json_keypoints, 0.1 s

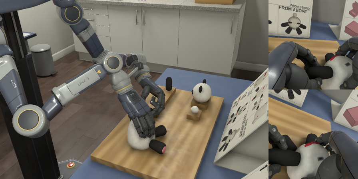R 534 -47 98, -4 9 -99, 93 -35 -7, 77, tips 15 6 124, 21 98 125, 4 98 125, -12 91 122, -28 92 108. L 534 30 107, 7 -77 -63, -100 -8 0, 20, tips 15 -27 124, 23 -62 125, 7 -62 126, -10 -43 56, -22 -42 51. Base. Camera 861 -716 654, -40 78 -48, 90 44 -4
{"right": {"points": [539.3, -57.9, 217.9, 488.5, -30.1, 102.0, 579.6, -64.0, 94.9], "thumb": [15.0, 5.7, 124.1], "index": [21.1, 98.2, 125.2], "middle": [4.3, 98.2, 125.3], "ring": [-12.4, 91.1, 121.6], "little": [-27.9, 92.3, 108.1]}, "left": {"points": [526.2, 122.5, 183.0, 514.3, 28.5, 106.8, 553.9, 31.7, 107.0], "thumb": [14.8, -27.2, 124.3], "index": [23.4, -62.2, 125.0], "middle": [7.1, -61.7, 125.6], "ring": [-9.9, -43.2, 56.1], "little": [-21.7, -41.6, 50.7]}, "base": [0.0, 0.0, 0.000]}

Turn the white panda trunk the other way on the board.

{"right": {"points": [537.7, -57.4, 212.6, 493.9, -33.2, 96.1, 571.0, -60.7, 90.3], "thumb": [13.7, 34.1, 120.7], "index": [20.6, 80.7, 127.4], "middle": [6.1, 84.3, 125.3], "ring": [-12.4, 90.9, 121.6], "little": [-27.9, 92.3, 108.3]}, "left": {"points": [525.3, 125.2, 182.4, 520.6, 31.8, 106.2, 545.2, 33.7, 106.3], "thumb": [18.3, -56.3, 114.2], "index": [21.4, -49.5, 120.4], "middle": [5.9, -47.1, 119.0], "ring": [-10.0, -43.4, 56.0], "little": [-21.4, -41.6, 50.7]}, "base": [0.0, -0.1, 0.000]}
